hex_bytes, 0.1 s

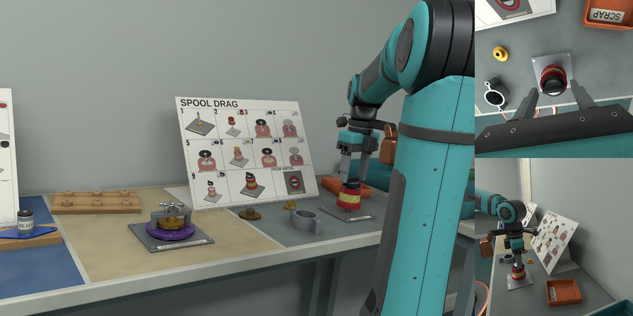R 332 272 1111, 0 100 0, 81 0 58, 63. Camera 376, 2 22 98, 100 -10 0

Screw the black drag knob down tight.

8067FE75B8008008006E3
